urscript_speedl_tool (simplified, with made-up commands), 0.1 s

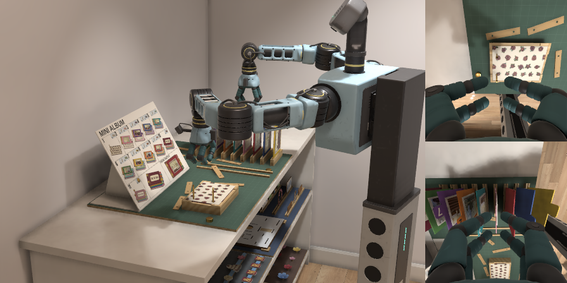R 144 619 2309, 0 100 0, 93 0 -36, 13, tips 19 -15 131, 19 15 132, -19 15 132, -19 -15 132. L -37 678 1789, 0 100 0, 36 0 93, 21, tips 19 19 109, 19 -18 109, -19 -18 109, -19 18 109. Base. Camera 1669, 0 32 95, 100 0 0

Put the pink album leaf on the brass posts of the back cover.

right: speedl(in_tool([-0.003, -0.001, 0.006, 0.00, 0.00, 0.00]), a=5)
right: rq_move(225)
right: set_thumb([0.000, 0.000, 0.000])
right: set_index([0.000, 0.000, 0.000])
right: set_middle([0.000, 0.000, 0.000])
right: set_ring([0.000, 0.000, 0.000])
left: speedl(in_tool([0.000, 0.000, 0.000, 0.00, 0.00, 0.00]), a=5)
left: rq_move(208)
left: set_thumb([0.000, 0.000, 0.000])
left: set_index([0.000, 0.000, 0.000])
left: set_middle([0.000, 0.000, 0.000])
left: set_ring([0.000, 0.000, 0.000])
set_base([0.000, 0.000, 0.00])
